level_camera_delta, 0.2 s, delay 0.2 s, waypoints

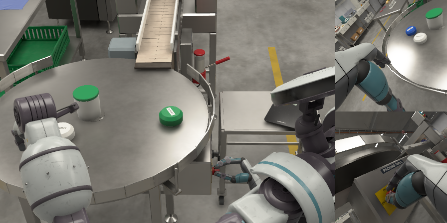R 144 1312 1363, -100 1 5, 4 -47 88, 5, tips 21 45 153, 29 69 154, 6 72 153. L -396 869 985, 0 100 0, 66 0 -75, 119, tips 22 14 152, 30 -130 154, 6 -130 154. Camera 2021, -3 60 80, 100 4 0

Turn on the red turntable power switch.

R502493506447502505495t504528489i500484494m500494497 L500500500
